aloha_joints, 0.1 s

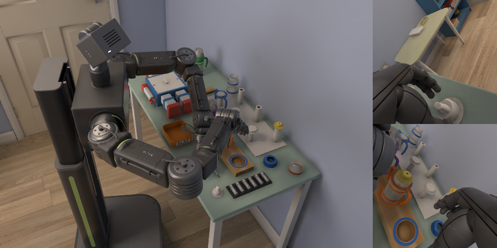R joints 100 46 -98 109 86 -51 16, 520 -86 202, 0 0 -100, 65 76 0, 80, tips 13 -7 104, 18 85 105, 3 85 105, -11 86 102, -24 84 88. L joints 85 20 -110 103 95 -34 -25, 390 -73 36, 0 0 -100, 18 98 0, 42, tips 13 -12 105, 20 -67 106, 5 -65 105, -9 -34 55, -18 -33 50. Torso joints 646. Base. Camera 241 -1026 1147, 8 74 -67, 99 -10 0
[1.485, 0.348, -1.929, 1.792, 1.665, -0.599, -0.433, 0.52, 0.013, -0.012, 0.105, 0.020, -0.067, 0.106, 0.005, -0.065, 0.105, -0.009, -0.034, 0.055, -0.018, -0.033, 0.050, 1.741, 0.804, -1.708, 1.897, 1.508, -0.888, 0.277, 1.00, 0.013, -0.007, 0.104, 0.018, 0.085, 0.105, 0.003, 0.085, 0.105, -0.011, 0.086, 0.102, -0.024, 0.084, 0.088, 0.646, 0.000, 0.000, 0.000]

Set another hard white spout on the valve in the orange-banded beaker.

[1.449, 0.339, -1.941, 1.765, 1.647, -0.581, -0.449, 0.41, 0.013, -0.016, 0.105, 0.020, -0.060, 0.106, 0.005, -0.060, 0.105, -0.009, -0.034, 0.055, -0.018, -0.033, 0.050, 1.741, 0.804, -1.708, 1.897, 1.508, -0.888, 0.277, 1.00, 0.013, -0.007, 0.104, 0.018, 0.085, 0.106, 0.003, 0.085, 0.105, -0.011, 0.086, 0.102, -0.023, 0.085, 0.088, 0.646, 0.000, 0.000, 0.000]
